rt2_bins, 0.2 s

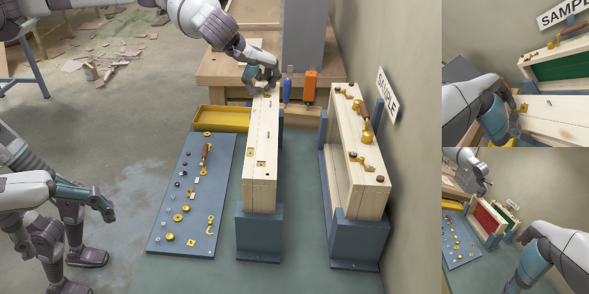R 620 -516 346, 25 15 -96, 84 46 29, 119, tips 21 -14 152, 30 130 154, 6 130 155. L 902 123 249, 3 4 -100, -80 -60 -4, 0, tips 24 -44 133, 27 -73 135, 9 -56 79. Base. Camera 952 -829 783, -16 77 -62, 99 15 -6

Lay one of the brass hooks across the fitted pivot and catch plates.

0 128 128 128 128 128 128 0 128 128 128 128 128 128 128 128 128 128 128 128 128 128 128 252 128 129 128 128 127 128 128 128 128 128 128 128
